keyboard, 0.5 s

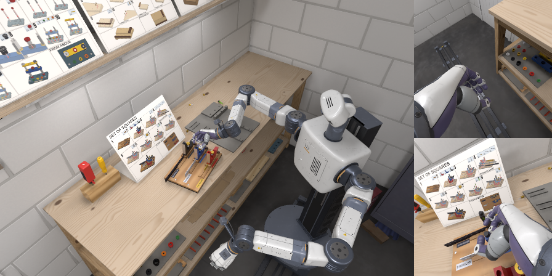R -70 1108 1079, -66 55 -51, -55 11 83, 13, tips 17 27 106, 17 67 108, 6 43 74, -10 40 66, -22 39 59. L 41 1225 549, -4 91 42, 75 -24 61, 18, tips 15 -31 124, 21 -64 125, 4 -63 125, -12 -64 122, -27 -66 110. Base. Camera 1253, 0 70 72, 100 1 0

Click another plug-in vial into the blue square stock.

R> d10 f6 s12 i6 q5 x2 thumb 0 1 -1 index 0 -1 -1
